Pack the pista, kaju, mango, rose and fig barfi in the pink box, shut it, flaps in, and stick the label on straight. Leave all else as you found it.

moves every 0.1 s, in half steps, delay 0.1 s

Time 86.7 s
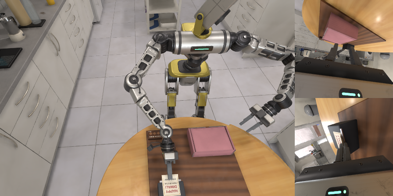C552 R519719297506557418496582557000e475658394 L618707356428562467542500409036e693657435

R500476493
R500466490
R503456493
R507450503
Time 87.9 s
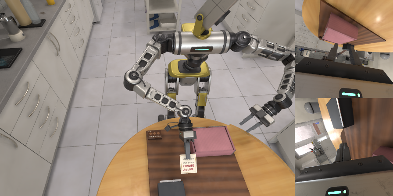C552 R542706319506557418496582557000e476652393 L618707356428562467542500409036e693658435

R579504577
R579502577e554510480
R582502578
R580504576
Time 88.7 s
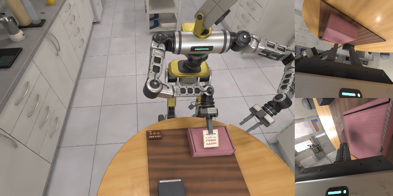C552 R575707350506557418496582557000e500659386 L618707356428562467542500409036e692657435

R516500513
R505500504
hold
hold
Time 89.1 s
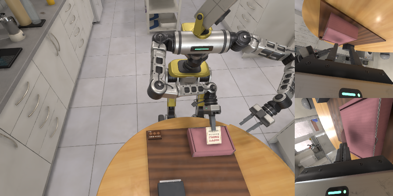C552 R578707353506557418496582557000e505661386 L618707356428562467542500409036e692657435

R501500497500502500500 L487502495500506500484
R501502497500504500500e509496499 L471506486500514500500
R501514497 L453510474497524499500
R502524499 L440512465497530499500
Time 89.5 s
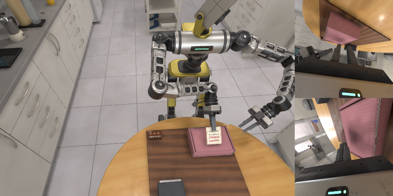C552 R579707353505557418497582557000e506661386 L614708354426562472535499406020e691659432

R499530503 L432512464497534499500
R500528507 L430512465497534499500
R500524510 L432514471497528499500
R501522512 L436516480499518498500
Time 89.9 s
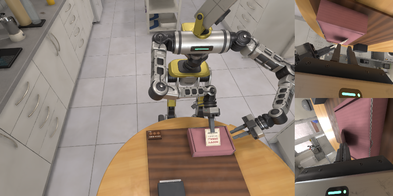C552 R579713354505557418497582557000e507663386 L599711347422561489511497401020e680666416

R500522510 L440518490499508498500
R498522508 L442520496
R498524508 L441520499500500500500
R500524507 L442518500e473508477
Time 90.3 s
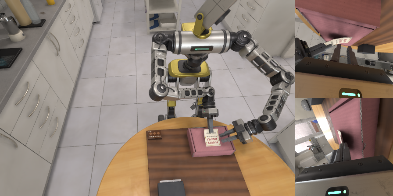C552 R578719356505557418497582557000e508667387 L585715345422562494505497400020e669671407

R501518504 L455514501
R499512503 L470508501
L486504500
hold
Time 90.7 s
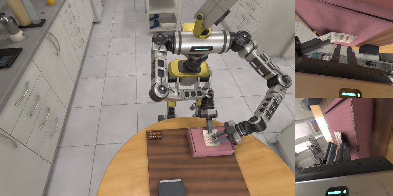C552 R578721357505557418497582557000e508669388 L578717345422562494505497400020e666672404

L500502500
hold
L500500500
hold
L500506500
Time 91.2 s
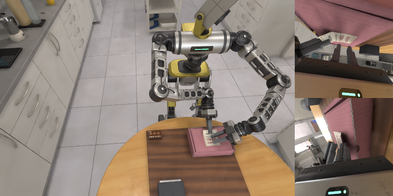C552 R578721357505557418497582557000e508669388 L578717345422562494505497400020e666672404

L500518500503500501500
L500528500506500501500
L502528499
L500520500
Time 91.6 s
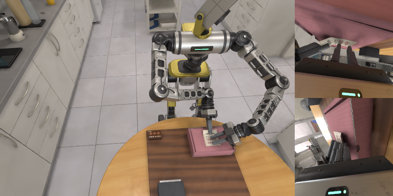C552 R578721357505557418497582557000e508669388 L578721345421561495505499400020e665674404

hold
R499498498500502500510 L501514504498500497500
R501496497 L502514503493500497500
R500496500e503492498 L502514503492500496500
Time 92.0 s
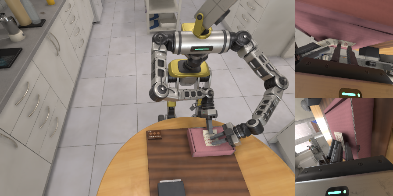C552 R578721356504557418497582557010e508669388 L577721345421561494506497400020e664675404

R501494502e502488496 L502514503495500496500
R500486510e501492497 L501508504499502496500
R500480524e499496498 L501494504502502492500
R491474530e494494499 L487488502500500486500
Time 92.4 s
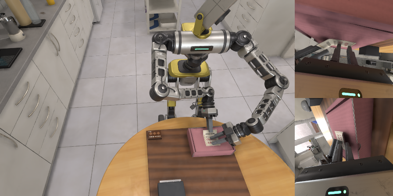C552 R578719358504557418497582557010e509668387 L577721345421561492505494400020e665675405

R481470532e486488497 L462488501500498483500
R461468531500500500540 L457504505500500486500
R440466526500500500540 L475522502500500493500
R428462525500500500540 L496526501503500498500
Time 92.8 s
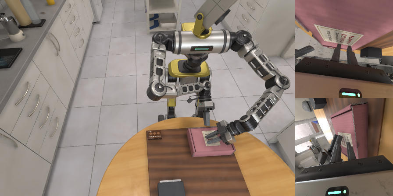C552 R572713365505558418497582558033e505665387 L571721346428569492505494400020e662671400

R425460524500500500522 L503516501509500499500
R430466521 L504508502512500499500
R442472515e446474510 L503492501
R461482510 L500486517
